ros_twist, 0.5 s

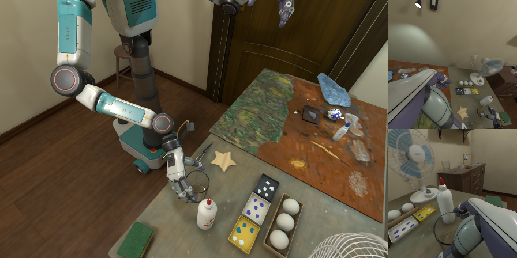R 618 -366 15, 65 24 -72, 35 -94 0, 93, tips 15 -10 122, 21 103 119, 4 105 123, -13 105 119, -28 102 98. L 574 43 417, -7 -77 -63, -96 -13 27, 93, tips 15 10 122, 21 -103 119, 4 -105 123, -13 -106 119, -28 -102 98. Camera 765 -624 603, -37 56 -74, 82 58 3

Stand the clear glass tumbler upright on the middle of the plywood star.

right_twist: {linear: {x: 0.000, y: 0.000, z: 0.000}, angular: {x: 0.00, y: 0.00, z: 0.00}}
right_gripper: {position: 0.087}
right_thumb: {thumb_x: 0.000, thumb_y: 0.015, thumb_z: 0.000}
right_index: {index_x: 0.000, index_y: -0.008, index_z: 0.002}
right_middle: {middle_x: 0.000, middle_y: -0.015, middle_z: 0.000}
right_ring: {ring_x: 0.000, ring_y: -0.014, ring_z: 0.000}
right_little: {little_x: 0.000, little_y: -0.006, little_z: 0.004}
left_twist: {linear: {x: 0.000, y: 0.000, z: 0.000}, angular: {x: 0.00, y: 0.00, z: 0.00}}
left_gripper: {position: 0.093}
left_thumb: {thumb_x: 0.000, thumb_y: 0.000, thumb_z: 0.000}
left_index: {index_x: 0.000, index_y: 0.000, index_z: 0.000}
left_middle: {middle_x: 0.000, middle_y: 0.000, middle_z: 0.000}
left_ring: {ring_x: 0.000, ring_y: 0.000, ring_z: 0.000}
left_little: {little_x: 0.000, little_y: 0.000, little_z: 0.000}
